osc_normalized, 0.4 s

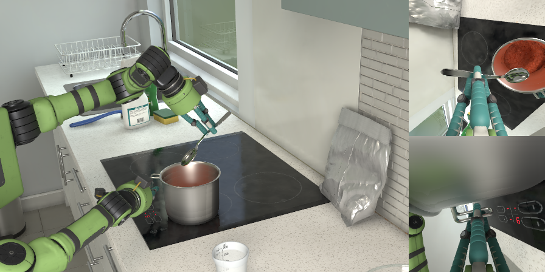R 360 335 63, -13 95 -28, 53 -17 -83, 12. L 512 397 227, 39 42 -82, -5 -88 -48, 17. Camera 1026 -760 710, -39 84 -37, 92 39 -6

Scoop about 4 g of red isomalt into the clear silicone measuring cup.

[0.000, 0.000, 0.000, 0.000, 0.000, 0.000, 1.00, 0.000, 0.000, 0.000, 0.000, 0.000, 0.000, 1.00]
